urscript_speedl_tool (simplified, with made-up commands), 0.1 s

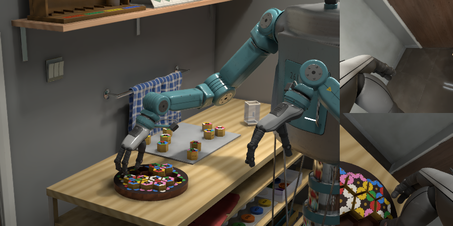R -123 698 1675, -13 99 6, -64 -4 -77, 44, tips 15 17 124, 22 76 126, 4 76 125. L 246 509 1298, 0 100 0, 89 0 46, 96, tips 15 12 123, 21 -106 124, 4 -106 125. Base. Camera 767, 0 29 96, 100 0 0

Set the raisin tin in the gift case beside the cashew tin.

right: speedl(in_tool([-0.129, -0.170, -0.055, 0.04, 0.08, 0.03]), a=5)
right: rq_move(136)
right: set_thumb([0.000, 0.000, 0.000])
right: set_index([-0.010, -0.004, 0.001])
right: set_middle([0.000, 0.000, 0.000])
left: speedl(in_tool([0.000, 0.000, 0.000, 0.00, 0.00, 0.00]), a=5)
left: rq_move(0)
left: set_thumb([0.000, 0.000, 0.000])
left: set_index([0.000, 0.000, 0.000])
left: set_middle([0.000, 0.000, 0.000])
set_base([0.000, 0.000, 0.00])
